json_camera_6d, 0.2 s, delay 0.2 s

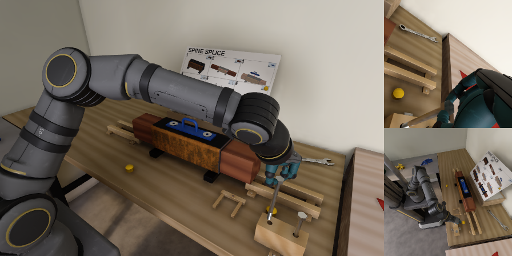R 190 120 480, 2 88 48, 90 -23 37, 6, tips 15 26 90, 15 50 91, 5 37 53. Base. Camera 1348, -2 -88 -48
{"arm": {"position": [0.190, 0.120, 0.480], "rotation": [-0.438, -0.423, 0.793, 0.899, -0.227, 0.375], "gripper": 0.006, "thumb": [0.015, 0.026, 0.090], "index": [0.015, 0.050, 0.091], "middle": [0.005, 0.037, 0.053]}, "base": [0.000, 0.000, 0.000]}

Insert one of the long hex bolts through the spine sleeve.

{"arm": {"position": [0.189, 0.054, 0.443], "rotation": [-0.437, -0.424, 0.793, 0.899, -0.225, 0.375], "gripper": 0.000, "thumb": [0.016, 0.032, 0.087], "index": [0.017, 0.043, 0.088], "middle": [0.005, 0.037, 0.053]}, "base": [0.000, 0.000, 0.000]}
